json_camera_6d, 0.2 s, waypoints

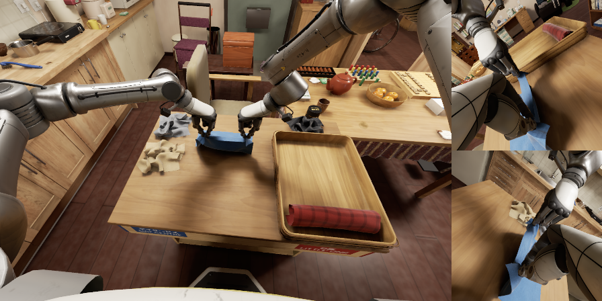R 84 -59 700, 0 62 78, -99 -11 10, 0, tips 18 47 134, 17 62 136, 7 48 67, -11 46 60. L -76 -65 706, 0 63 78, -100 1 -2, 0, tips 17 -40 135, 18 -55 135, 7 -48 68, -11 -47 60. Base. Camera 638, 0 -63 -78
{"right": {"position": [0.084, -0.059, 0.700], "rotation": [-0.149, 0.773, -0.616, -0.989, -0.114, 0.096], "gripper": 0.000, "thumb": [0.018, 0.047, 0.134], "index": [0.017, 0.062, 0.136], "middle": [0.007, 0.048, 0.067], "ring": [-0.011, 0.046, 0.060]}, "left": {"position": [-0.076, -0.065, 0.706], "rotation": [0.018, 0.777, -0.630, -1.000, 0.011, -0.015], "gripper": 0.000, "thumb": [0.017, -0.040, 0.135], "index": [0.018, -0.055, 0.135], "middle": [0.007, -0.048, 0.068], "ring": [-0.011, -0.047, 0.060]}, "base": [0.000, 0.000, 0.000]}

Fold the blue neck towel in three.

{"right": {"position": [0.082, -0.031, 0.701], "rotation": [-0.147, 0.772, -0.618, -0.989, -0.113, 0.094], "gripper": 0.000, "thumb": [0.023, 0.083, 0.114], "index": [0.025, 0.024, 0.115], "middle": [0.007, 0.048, 0.067], "ring": [-0.011, 0.046, 0.060]}, "left": {"position": [-0.077, -0.038, 0.706], "rotation": [0.018, 0.776, -0.630, -1.000, 0.012, -0.014], "gripper": 0.000, "thumb": [0.022, -0.079, 0.115], "index": [0.026, -0.018, 0.112], "middle": [0.007, -0.048, 0.069], "ring": [-0.011, -0.047, 0.060]}, "base": [0.000, 0.000, 0.000]}
